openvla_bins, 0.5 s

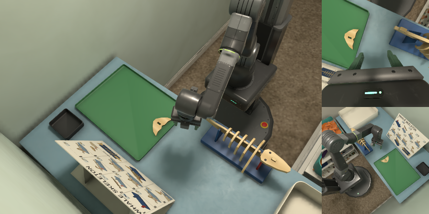R 101 71 1165, 6 39 92, 97 19 -14, 71. Base. Camera 1185, -7 -52 -85

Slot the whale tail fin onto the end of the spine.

61 103 180 113 162 189 164 128 128 128
